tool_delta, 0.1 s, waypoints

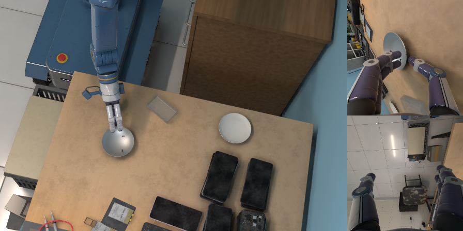R -584 1171 710, 0 100 0, 98 0 -21, 126, tips 0 -75 146, 12 74 147, -12 74 147. L -88 1511 599, 14 72 -68, -15 69 70, 14, tips 0 16 145, 12 -16 146, -12 -16 146. Camera 1535, 6 92 39, 100 -6 0

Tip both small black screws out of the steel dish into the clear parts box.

R500500500 L499500503500501499502t500501501i500500500m500500500
